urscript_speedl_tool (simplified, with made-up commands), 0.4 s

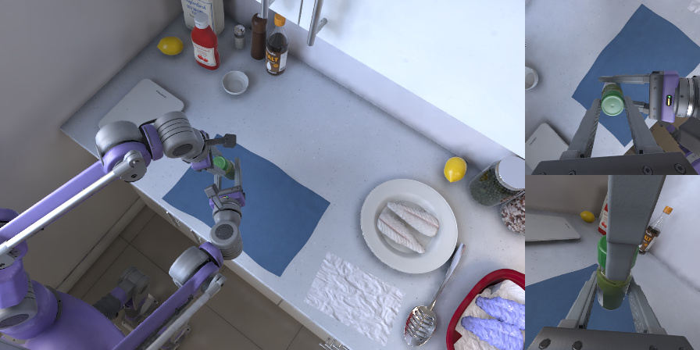R -63 997 424, -3 35 93, 94 -29 14, 42. L -81 926 397, 27 95 16, 18 11 -98, 38. Camera 1108, 3 93 37, 100 -3 0

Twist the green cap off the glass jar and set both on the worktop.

right: speedl(in_tool([-0.001, -0.001, 0.001, 0.00, 0.00, 0.00]), a=5)
right: rq_move(154)
left: speedl(in_tool([-0.005, -0.006, -0.026, 0.00, 0.00, 0.00]), a=5)
left: rq_move(165)
